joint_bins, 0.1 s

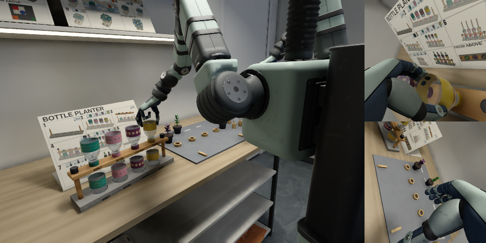R joints 170 -9 -46 121 -69 -34 -42, 388 -237 1132, 1 0 -100, 64 76 1, 81, tips 13 -10 103, 18 89 104, 3 90 105, -11 90 102. L joints 150 0 10 116 46 -22 59, 464 302 1000, -1 0 -100, -28 -96 0, 49, tips 13 -7 104, 20 -69 105, 5 -69 105, -8 -34 51. Torso joints 711. Base. Camera -284 471 1218, 88 -38 -28, -41 -91 -5

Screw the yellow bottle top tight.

128 128 128 128 128 128 128 255 128 128 128 128 128 128 128 128 128 128 128 128 137 139 122 140 112 153 90 107 128 127 128 128 128 128 128 128 128 128 128 127 128 128 128 128
